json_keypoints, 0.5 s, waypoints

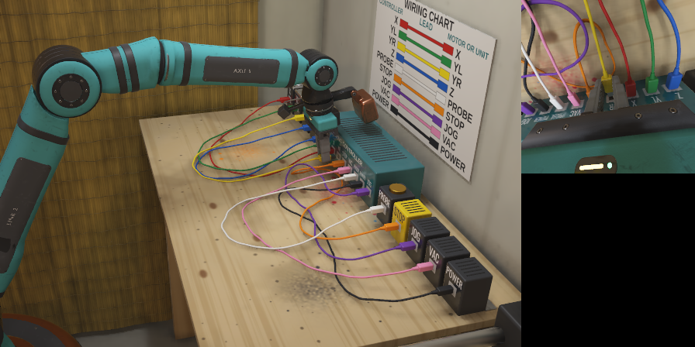R 905 197 890, 15 1 -99, -10 99 0, 16. Camera 518 -1138 1587, 15 87 -48, 99 -17 0
{"arm": {"points": [887.1, 195.1, 1008.4, 906.6, 178.8, 889.7, 903.0, 214.4, 889.6]}}

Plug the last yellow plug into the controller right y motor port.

{"arm": {"points": [907.4, 197.0, 1007.5, 926.4, 188.7, 888.9, 924.4, 208.6, 888.9]}}
